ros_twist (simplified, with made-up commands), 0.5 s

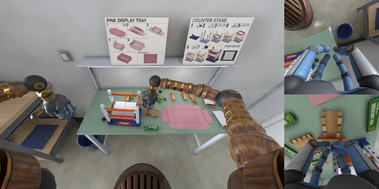R 633 -47 90, 4 13 -99, -43 89 10, 19, tips 0 -20 179, 19 0 179, 0 19 179, -20 0 179. L 474 521 187, 0 0 -100, -42 91 1, 22, tips 0 21 179, 21 0 178, 0 -20 179, -21 0 179. Base. Head 0 46. Camera 116 3 764, 69 0 -72, 0 -100 0

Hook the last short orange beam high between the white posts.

right_twist: {linear: {x: 0.000, y: 0.000, z: -0.089}, angular: {x: 0.00, y: -0.01, z: 0.00}}
right_gripper: {position: 0.019}
right_thumb: {thumb_x: 0.000, thumb_y: 0.000, thumb_z: 0.000}
right_index: {index_x: 0.000, index_y: 0.000, index_z: 0.000}
right_middle: {middle_x: 0.000, middle_y: 0.000, middle_z: 0.000}
right_ring: {ring_x: 0.000, ring_y: 0.000, ring_z: 0.000}
left_twist: {linear: {x: 0.000, y: 0.000, z: 0.000}, angular: {x: 0.00, y: 0.00, z: 0.00}}
left_gripper: {position: 0.022}
left_thumb: {thumb_x: 0.000, thumb_y: 0.000, thumb_z: 0.000}
left_index: {index_x: 0.000, index_y: 0.000, index_z: 0.000}
left_middle: {middle_x: 0.000, middle_y: 0.000, middle_z: 0.000}
left_ring: {ring_x: 0.000, ring_y: 0.000, ring_z: 0.000}
cmd_vel: {linear: {x: 0.000, y: 0.000}, angular: {z: 0.000}}
head: {pan: 0.00, tilt: 0.00}
